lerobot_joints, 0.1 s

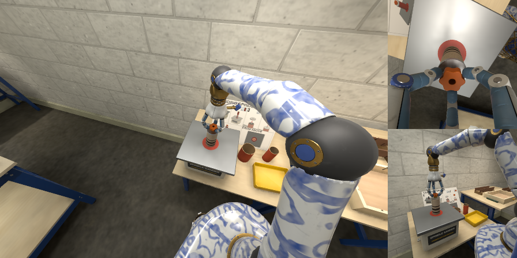R joints -32 27 27 82 -12 74 -134, 374 380 333, 0 -1 -100, -97 -23 0, 37, tips 0 -27 146, 23 14 147, -23 13 147. Torso joints 511. Base. Camera -1 200 810, 49 40 -78, 63 -78 0
{"j1.pos": -31.7, "j2.pos": 26.5, "j3.pos": 26.9, "j4.pos": 82.2, "j5.pos": -12.1, "j6.pos": 74.5, "j7.pos": -133.7, "grip.pos": 26, "thumb_x.pos": 0.0, "thumb_y.pos": -27.2, "thumb_z.pos": 146.0, "index_x.pos": 22.7, "index_y.pos": 13.9, "index_z.pos": 147.0, "middle_x.pos": -22.9, "middle_y.pos": 12.8, "middle_z.pos": 146.9, "t1.pos": 511.4, "forward.pos": 0.0, "left.pos": 0.0, "turn_left.pos": 0.0}

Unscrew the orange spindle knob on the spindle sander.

{"j1.pos": -31.7, "j2.pos": 26.4, "j3.pos": 26.8, "j4.pos": 81.8, "j5.pos": -12.1, "j6.pos": 74.9, "j7.pos": -133.4, "grip.pos": 28, "thumb_x.pos": 0.0, "thumb_y.pos": -29.2, "thumb_z.pos": 145.4, "index_x.pos": 25.1, "index_y.pos": 14.4, "index_z.pos": 146.0, "middle_x.pos": -24.9, "middle_y.pos": 13.5, "middle_z.pos": 146.1, "t1.pos": 511.7, "forward.pos": 0.0, "left.pos": 0.0, "turn_left.pos": 0.0}
